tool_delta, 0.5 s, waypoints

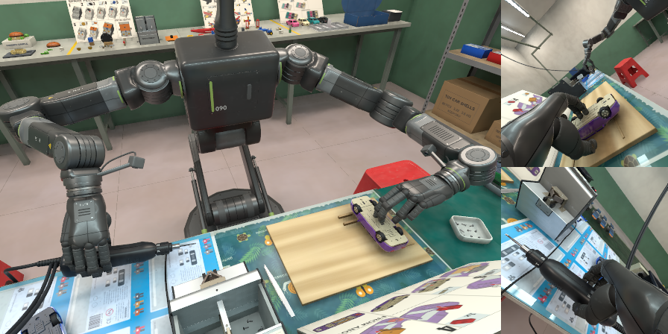R -311 495 339, -9 99 -9, 34 -5 -94, 35, tips 17 21 124, 20 71 125, 3 71 125, -13 71 121, -27 70 109. L 320 515 455, -47 87 -17, 83 50 25, 48, tips 15 -16 124, 24 -78 125, 6 -78 125, -10 -40 66, -22 -39 60. Base. Camera 1312, -1 61 79, 100 2 0

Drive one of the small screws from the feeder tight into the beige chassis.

R505546412479470479485t500536487i500479494m501490497r500495499l500496500 L502509512496502499485t500500500i500500500m500515498r500501500l501500500 B500500500
